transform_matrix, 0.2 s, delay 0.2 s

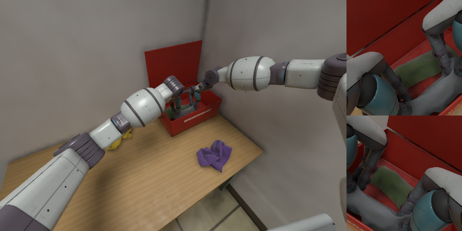R 747 -291 963, -22 5 -97, 89 41 -18, 0, tips 17 46 152, 29 63 155, 7 67 153. L 714 -171 963, -17 -15 -97, -98 -11 18, 0, tips 22 -46 153, 32 -63 155, 6 -63 152. Base. Head -12 45. Camera 114 -17 1546, 69 -15 -71, -21 -98 0
right matrix: -0.391 0.894 -0.219 0.747 0.911 0.411 0.048 -0.291 0.132 -0.181 -0.975 0.963; gripper: 0.000; thumb: 0.017 0.046 0.152; index: 0.029 0.063 0.155; middle: 0.007 0.067 0.153
left matrix: 0.137 -0.977 -0.166 0.714 -0.982 -0.111 -0.153 -0.171 0.131 0.184 -0.974 0.963; gripper: 0.000; thumb: 0.022 -0.046 0.153; index: 0.032 -0.063 0.155; middle: 0.006 -0.063 0.152
base: 0.000 0.000 0.000
head: -0.211 0.786

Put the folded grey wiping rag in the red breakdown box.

right matrix: -0.386 0.886 -0.256 0.757 0.912 0.408 0.037 -0.290 0.137 -0.219 -0.966 0.940; thumb: 0.025 0.073 0.142; index: 0.029 0.041 0.145; middle: 0.006 0.062 0.150
left matrix: 0.142 -0.969 -0.201 0.723 -0.980 -0.109 -0.165 -0.167 0.138 0.221 -0.966 0.939; thumb: 0.025 -0.074 0.141; index: 0.028 -0.041 0.145; middle: 0.007 -0.059 0.150
